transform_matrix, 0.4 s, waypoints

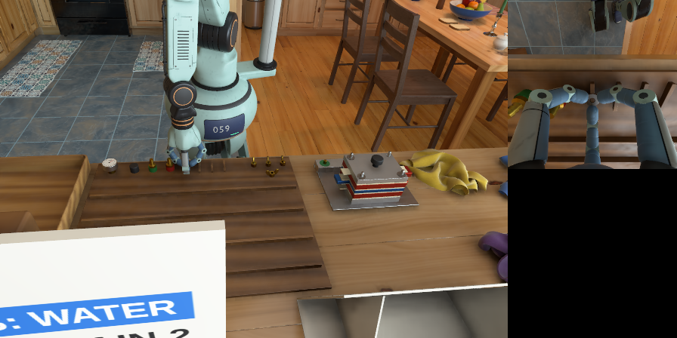R 222 -174 14, 0 0 -100, 71 71 0, 16, tips 0 -16 133, 14 8 133, -15 9 132. Base. Camera 1040 -329 681, -70 32 -63, 38 92 5
matrix: -0.706 0.708 0.000 0.222 0.708 0.706 -0.001 -0.174 -0.001 0.000 -1.000 0.014; gripper: 0.016; thumb: 0.000 -0.016 0.133; index: 0.014 0.008 0.133; middle: -0.015 0.009 0.132
base: 0.000 0.000 0.000

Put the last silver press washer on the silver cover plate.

matrix: -0.706 0.709 -0.001 0.222 0.709 0.706 0.001 -0.174 0.002 0.000 -1.000 0.013; gripper: 0.001; thumb: 0.000 -0.012 0.130; index: 0.008 0.005 0.130; middle: -0.011 0.006 0.130
